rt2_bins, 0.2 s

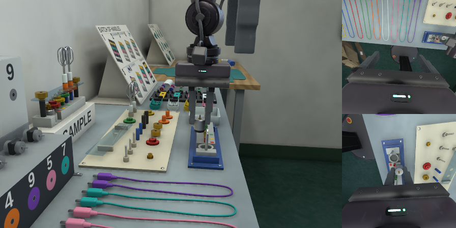R 404 -105 883, 0 0 -100, 100 -1 0, 22. L 366 131 1063, 0 0 -100, 0 -100 0, 110. Base. Camera 416 529 1082, 8 -95 -29, -100 -9 2

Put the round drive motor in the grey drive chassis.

0 119 141 123 128 128 128 255 128 128 128 128 128 128 0 128 128 128
